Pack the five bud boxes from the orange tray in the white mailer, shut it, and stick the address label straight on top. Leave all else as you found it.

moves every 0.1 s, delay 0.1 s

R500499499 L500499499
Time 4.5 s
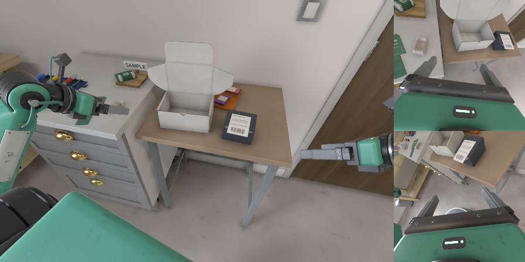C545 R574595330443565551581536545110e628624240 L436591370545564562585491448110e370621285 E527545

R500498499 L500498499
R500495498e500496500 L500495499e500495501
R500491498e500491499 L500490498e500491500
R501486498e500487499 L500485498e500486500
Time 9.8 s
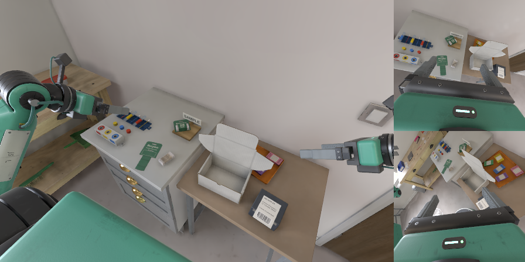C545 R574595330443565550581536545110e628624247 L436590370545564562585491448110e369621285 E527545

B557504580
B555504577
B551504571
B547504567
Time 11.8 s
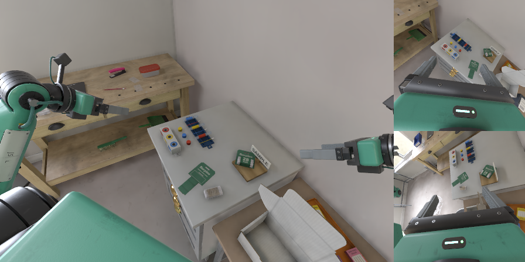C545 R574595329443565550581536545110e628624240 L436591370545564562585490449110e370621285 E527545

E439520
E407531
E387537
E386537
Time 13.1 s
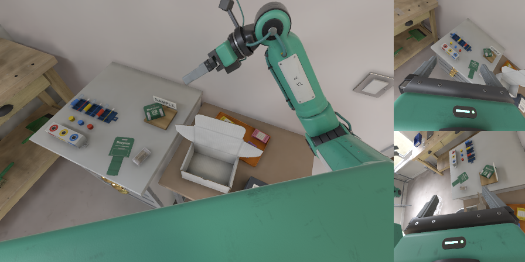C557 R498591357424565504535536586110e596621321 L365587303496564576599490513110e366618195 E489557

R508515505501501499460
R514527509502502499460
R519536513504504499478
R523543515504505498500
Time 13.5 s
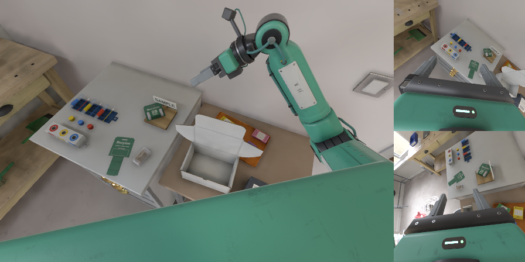C558 R503602361425566509539533586064e602624314 L365587303496564576599490513110e366618195 E489557

R524545515504505498500
R523546516505504498500e516512471
R523546516505504498500e513512472
R523546516504505497500e512510474
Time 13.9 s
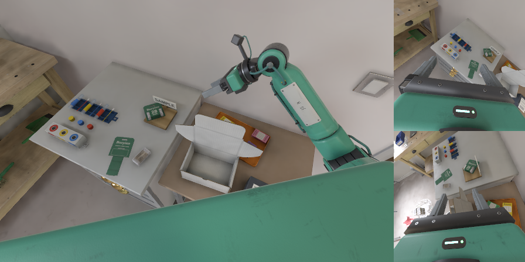C557 R512622368428567517545526585064e610629301 L365587303496564577599490513110e365618195 E488557

R523546515504505497500
R523546516505505498500
R523546515505505498500
R523546515504505498500
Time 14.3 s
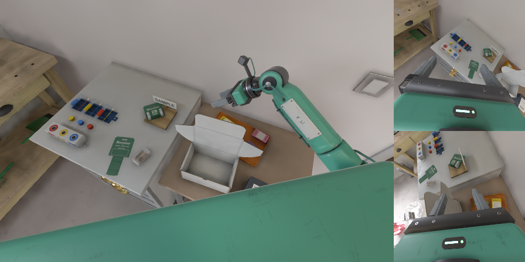C557 R522642375432568527552519584064e614632291 L365587303496564576599490513110e365617195 E489557

R522546515504505498500
R522546516504505497500
R522546515505504497500e496508487
R522546515505504498500e493509488
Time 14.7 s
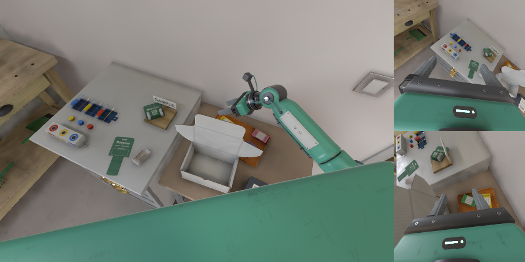C557 R531662382436569535557512581064e615635285 L365587303496564576599490513110e365617195 E489557

R521546515504505498500
R520547515504505497500
R519547515505505497500
R517545515505505498500
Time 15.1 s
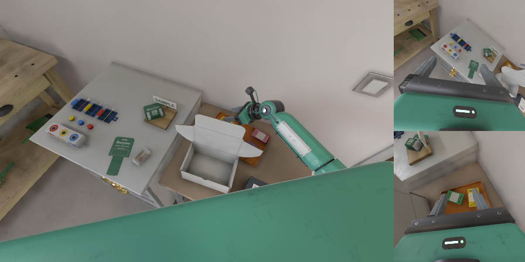C557 R539682389441568543563505578064e611638282 L365587303496564576599490513110e365618195 E489557

R514542513504504498500
R508532510503503498500
R505520506
R502509502
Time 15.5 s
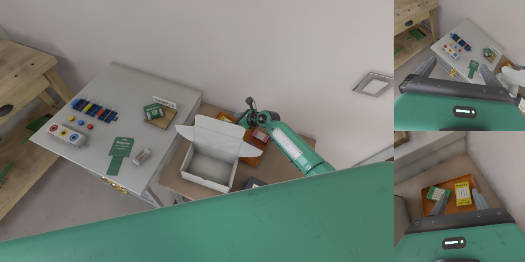C557 R543697394444567548566500575064e606641282 L365587303496564576599490513110e365618195 E489557

R501502500501501500500
hold
R501499499
hold
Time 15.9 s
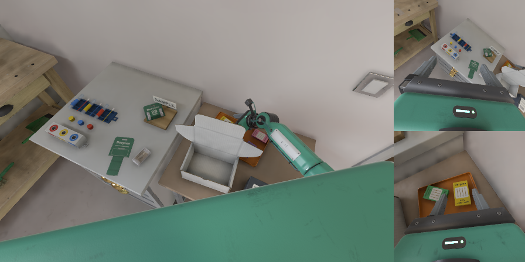C557 R544698394445567549567500575064e606641282 L365587303496564576599490513110e365618195 E489557

hold
hold
R501498499
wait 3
R500507502500500500497
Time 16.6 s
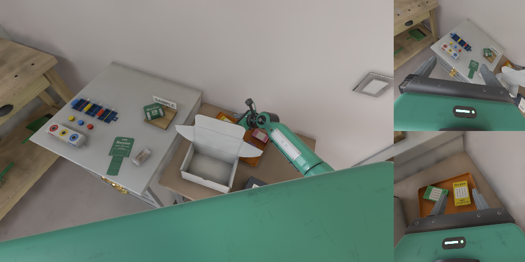C557 R544697394445567549567500575064e606641282 L365587303496564576599490513110e365618195 E489557

R498514504
R497518505
R496518505500500500497
R497515504
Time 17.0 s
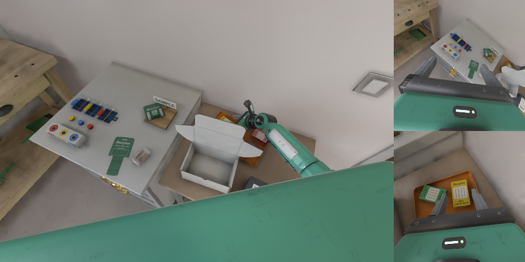C557 R543704396445567549566500575058e602642285 L365587303496564576599490513110e365618195 E489557

R497511503
R498507500
hold
hold
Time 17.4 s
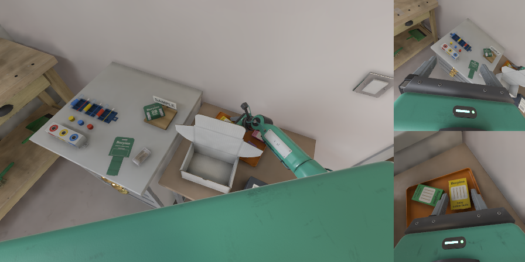C557 R541708397445567549566500575058e600643286 L365587303496564576599490513110e366618195 E489557

R501499499500500500497
hold
hold
R501499500500500500497
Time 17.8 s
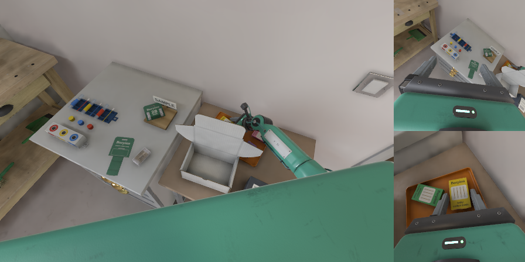C557 R541708397445567549566500575055e600643286 L365587303496564576599490513110e366618195 E489557

hold
R501499499500500500497
hold
R501499499500500500497
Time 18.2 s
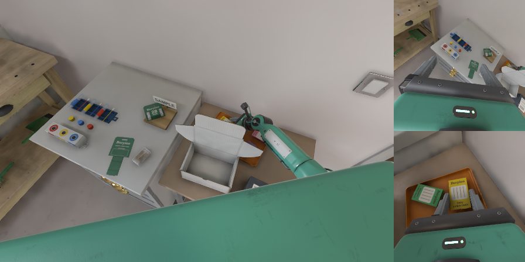C557 R542708397445567549566500575049e600643286 L365587303496564576599490513110e366618195 E489557

hold
hold
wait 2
R501495499e498501499
R502490497
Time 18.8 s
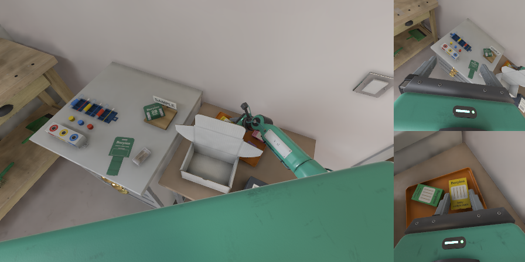C557 R542707397445567549566500575047e600643286 L365587303496564576599490513110e365618195 E489557

R507483492499499500500
R513477485498497500500
R521476475497495499500
R527479464496494499500
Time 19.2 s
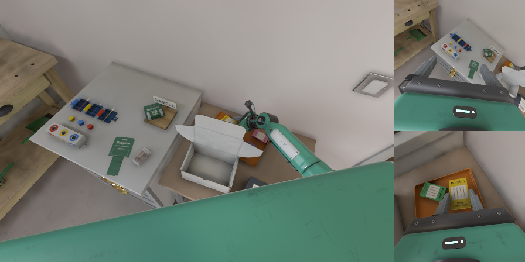C558 R547699391444569545564501577047e609640281 L365587303496564576599490513110e366618195 E489557

R531484457496493499500
R531488453496493499500e537482471
R530491451496493499500e535480469
R527492450496493499500e533478469
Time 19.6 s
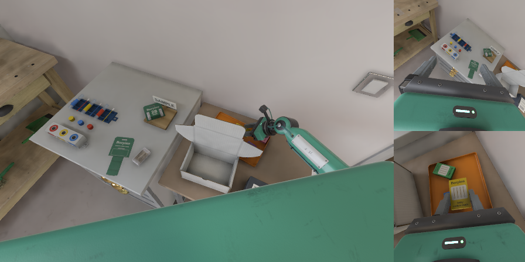C557 R559694372441573535556505583047e625632269 L365587303496564577599490513110e365618196 E489557

R525492450497493499500
R523493448497494499500
R519492447498494500500
R515490446498494500500
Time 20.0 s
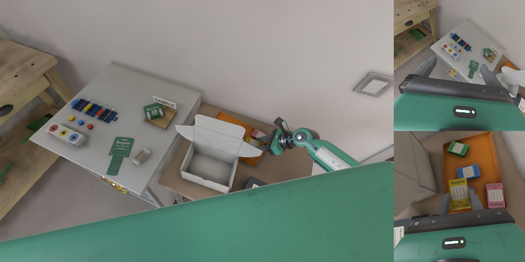C557 R569690351440575527548507587047e638620255 L365587303496564577599490513110e365617196 E489557

R508488445498495499500
R500487446499495499500e518470471
R489486450499495499500e512477475
R478484456499496499500
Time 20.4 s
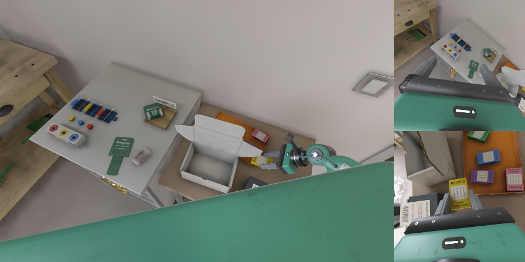C557 R569685328439577521542508591047e646607244 L365587303496564577599491513110e365618196 E489557

R465484466500496499500
R456484477501496500500
R450486490501497500500
R447488499501497500500
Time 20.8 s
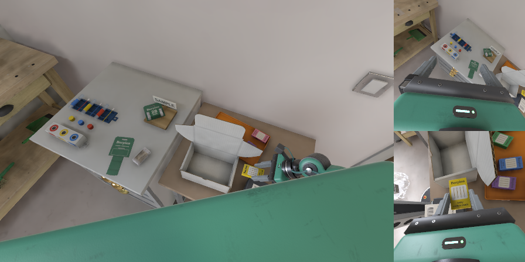C557 R551679318439577518537507593047e644611241 L365587303496564576599490513110e365617196 E489557

R447491507501497500500
R447493513501498500500
R448496518502498499500
R449498521503499499500e453544522
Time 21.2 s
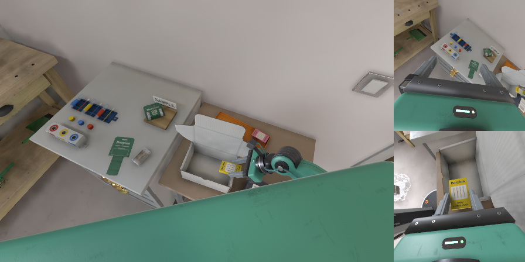C557 R529676323439577518534505594047e629630249 L365587303496564576599491513110e365617196 E489557

R453502523503500500500e454538521
R459505522503500500500e458530520
R471506517502500500500
R482506511502500500500
